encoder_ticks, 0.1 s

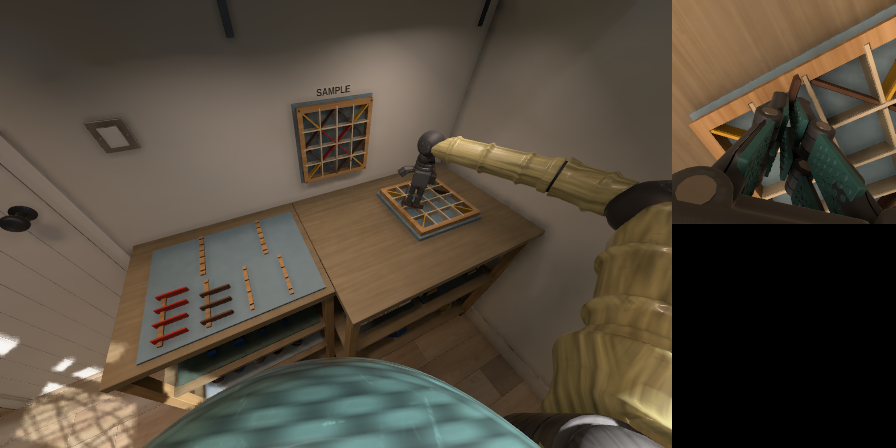R joints 96 57 80 93 94 84 -28, 791 -388 898, -2 2 -100, 89 -45 -2, 5. Torso joints 604. Base. Camera 132 -10 1455, 71 -8 -70, -11 -99 0
3136,2696,2954,3101,3121,3007,1729,5,604,0,0,2048

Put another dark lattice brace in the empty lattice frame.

3127,2700,2948,3085,3115,2994,1718,0,604,0,0,2048
